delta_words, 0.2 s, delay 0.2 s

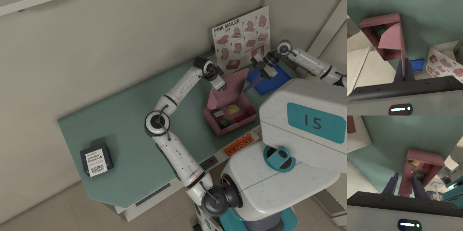R 358 905 743, -53 83 -18, 44 8 -90, 46. L 246 856 698, 51 82 25, -44 0 90, 2. Base. Camera 1902, 0 85 53, 100 0 0

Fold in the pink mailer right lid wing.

R left 9 down 3 away 2 tipnear 3 close 39 L away 1 tipaway 0 close 2 B500500500
